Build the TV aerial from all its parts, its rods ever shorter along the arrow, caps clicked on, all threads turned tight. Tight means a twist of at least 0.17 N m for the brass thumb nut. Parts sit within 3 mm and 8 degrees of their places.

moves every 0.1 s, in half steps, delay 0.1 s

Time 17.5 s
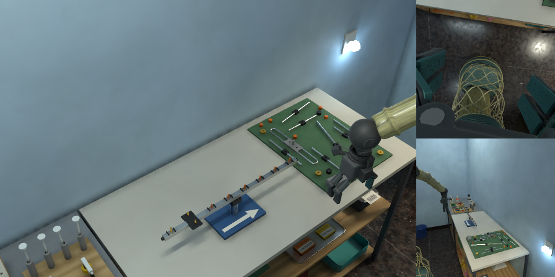C542 R609784496500600500588500548112e713666499

hold
B503500505
B512500518
R496502501 B523501535
B533501550
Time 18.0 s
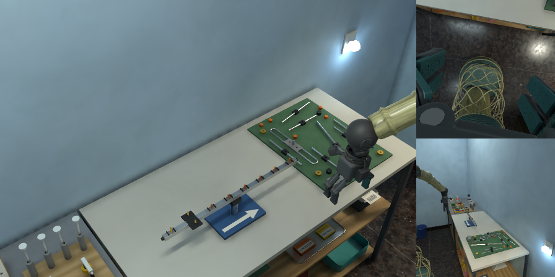C542 R601784495500600500585500553112e704666505

R493504502 B539502559
B542502564
R499498496 B542502563
B539502557
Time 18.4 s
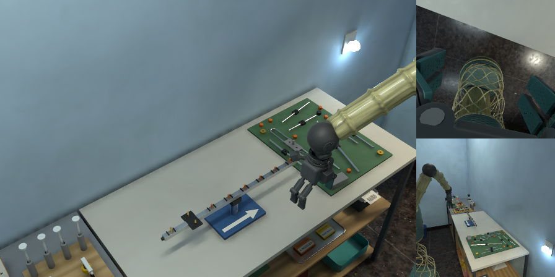C542 R572784490500600500573500568112e673666519

B531502546
B521501531
R507496498 B510500513
R508496500
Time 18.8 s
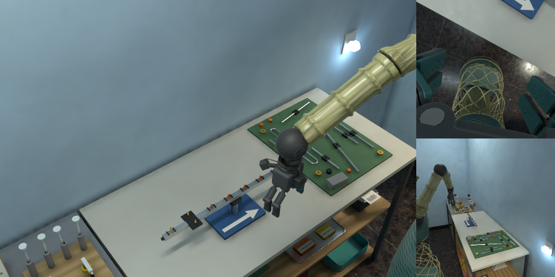C542 R557785486501600500566500575112e655666525

hold
R500500500
hold
hold
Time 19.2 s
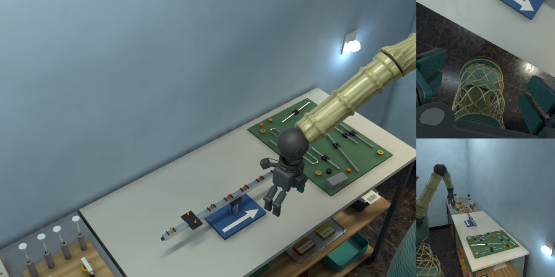C542 R558784486500600500566500575112e655666525

hold
hold
hold
R504506522
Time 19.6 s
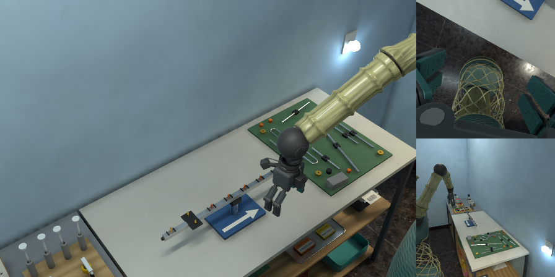C542 R558784486500600500566500575112e656666525

R511510547
R519516576500502500500
R524520597500504500500e534518554
R524522603500504500500e537522559
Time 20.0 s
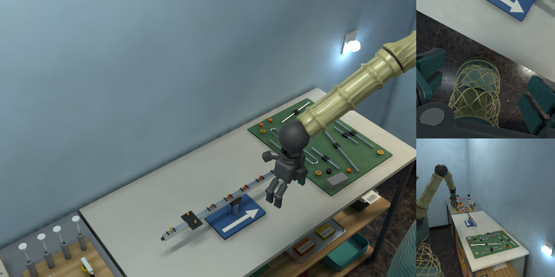C542 R562788502500600500567500574112e661669534

R524522605500504500500e537522552
R524522605502504501500e538522549
R526522603502504501460e536522548
R526522603502504499460e535522546
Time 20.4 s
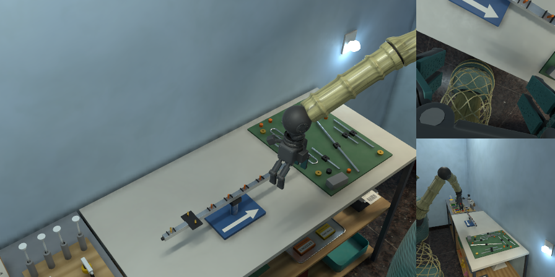C542 R567793525500600499569501572110e670674546

R524522605502504499460
R524524605500504500460
R524522605500504500483e534528541
R525524605502504499500e530530540
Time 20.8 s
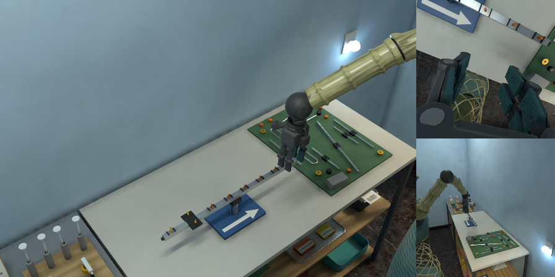C542 R573798548500600499571501570053e677680556

R526526603502504499500e528530539
R523528600502504501500e525530536
R523532600502504501500e521532535
R523536600502504501500e517536536
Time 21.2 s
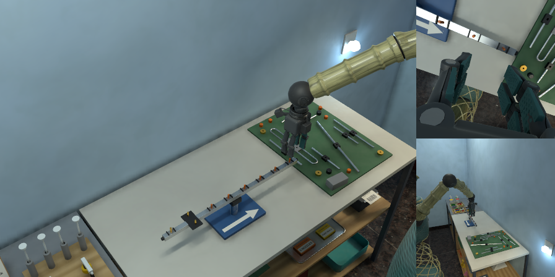C542 R578804571500600499573501568053e683688565

R523538600502504501500e515536536
R523542598502504501500e511538534
R521544598502504499500e509540534
R520546595502506499500e505544533
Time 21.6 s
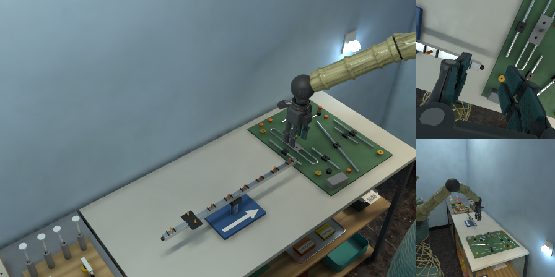C542 R583814594500600499575500566053e687697573

R521550594502506501500
R523554592
R522556590502504501500
R520558589e497552532
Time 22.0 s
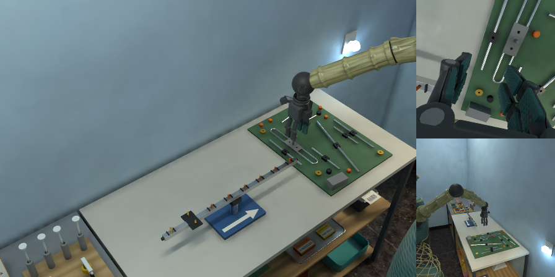C542 R588826614500600499577500563053e687707580

R517556584502504501500e497554532
R514546565
R509530542502502501500
R503512520
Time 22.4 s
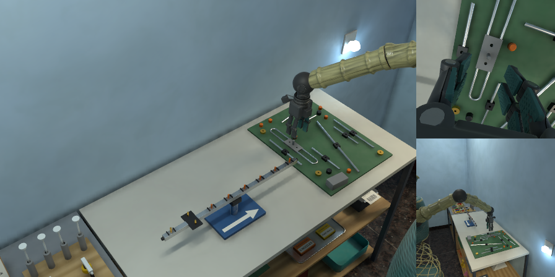C542 R592836629500600499579500562053e686717586

hold
hold
hold
hold
hold
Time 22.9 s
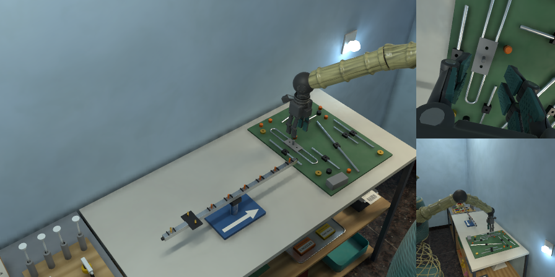C542 R592837630500600500579500561053e686717586

R499498498
hold
R499498498
hold
R498498499
hold
R499506498
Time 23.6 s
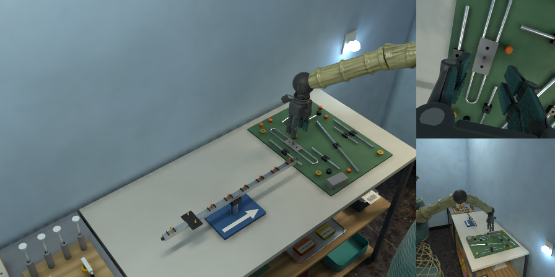C542 R591836630500600500579500561053e685717586

R499520496
R497528495
R497528495
R497520497
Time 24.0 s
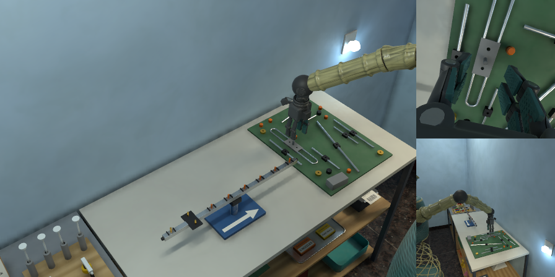C542 R591841629500600500579500561053e683719587

R499508498
hold
hold
hold
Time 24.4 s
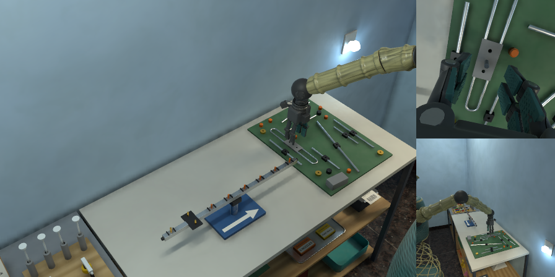C542 R591843629500600500579500561053e683719587

R500518500e500514506
R500536500
R500546500
R500544500
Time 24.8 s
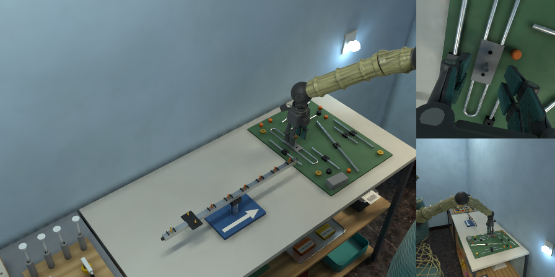C542 R591850629500600500579500561053e681723588

R501538498
R499528498
R501516498
hold
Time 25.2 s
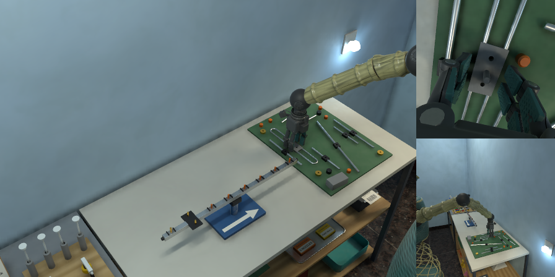C542 R591856629500600500579500561053e679726589

hold
R499498498500502500460
R499500498500502500460
R500500500500500500460
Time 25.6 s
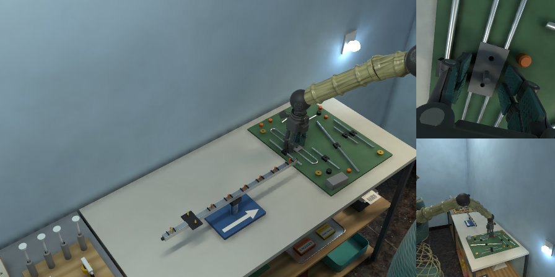C542 R591856629500600500579500561041e679726589

R500498500500498500460
R501498498500500500490
R501498498500500500490
R499498498500500500490
hold
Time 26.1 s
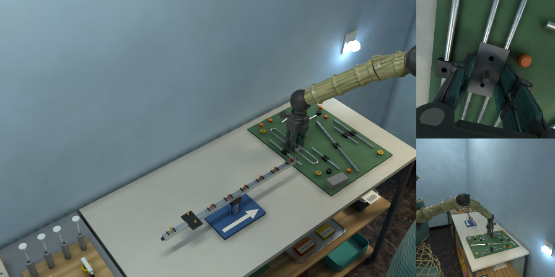C542 R591856629500600500579500561039e679726589

hold
R500498500
hold
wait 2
R499478498e511494499
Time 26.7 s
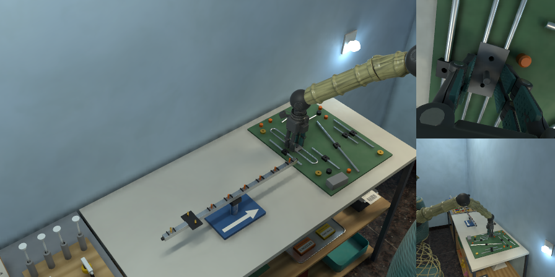C542 R591856629500600500579500561039e679726589

R497454495e516480494
R487436482e508466486
R472426467e499460481
R457420454e488454476
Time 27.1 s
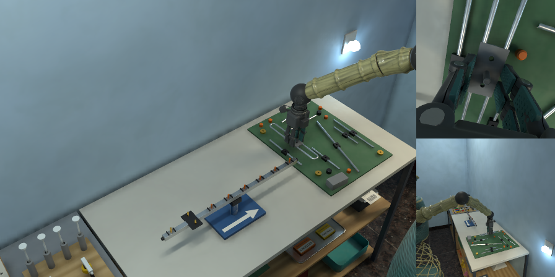C542 R588844626500600500579500561039e681719586

R451420446e481452472
R449426439e477456470
R444432436e473460471
R439438432e465464471
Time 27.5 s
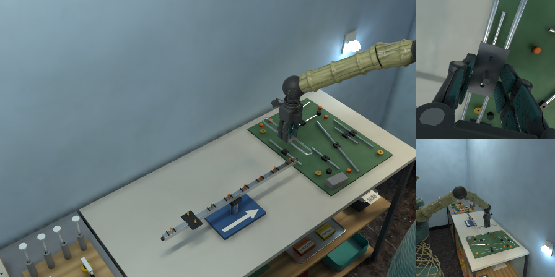C542 R577827613500600500579500561039e676709580

R438446428e461466470
R435454425e457470469
R433460424e451474469
R431470422e447480468
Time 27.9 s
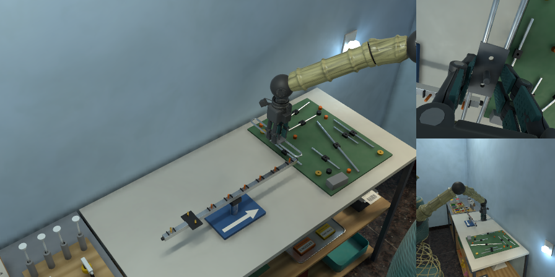C542 R562817596500600500579500561039e666702573

R429478421e445484467
R428484419e441488468
R430488419e437490465
R428494419e435494464
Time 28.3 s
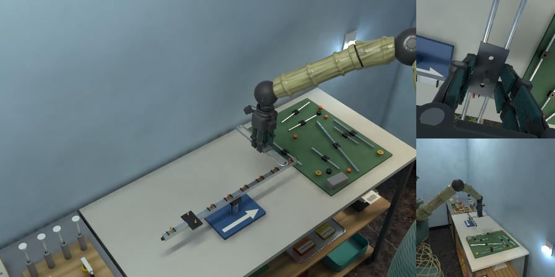C542 R547813578501600500579500561039e652699565

R428498419e435498464
R428500419e436500463
R430500419e435502460
R428498419e435504458
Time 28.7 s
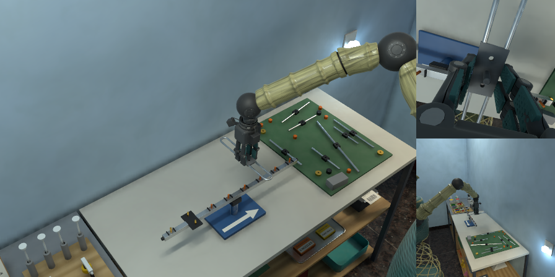C542 R531813560501600500579500561039e637699556

R429498417e436508456
R430498419e438510455
R430500419e436512454
R429500417e437514452
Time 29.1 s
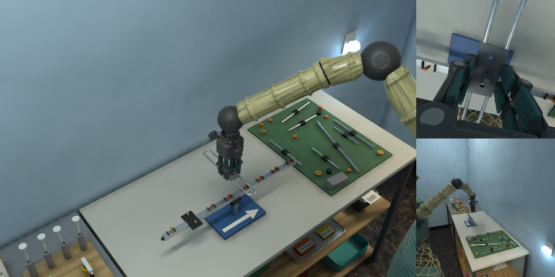C542 R515813542501600500579500561039e623701546

R428500419e437516450
R430498419e440518449
R435498425e444520450
R446498441e457518460
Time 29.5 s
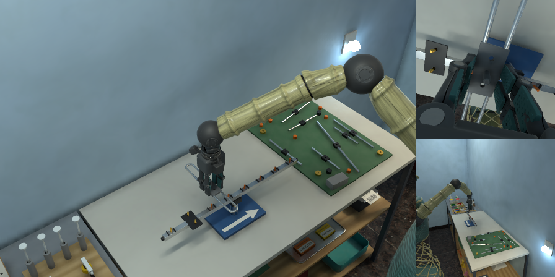C542 R500813524501600500579499561039e609705534

R464500458e470514473
R483500480
hold
hold
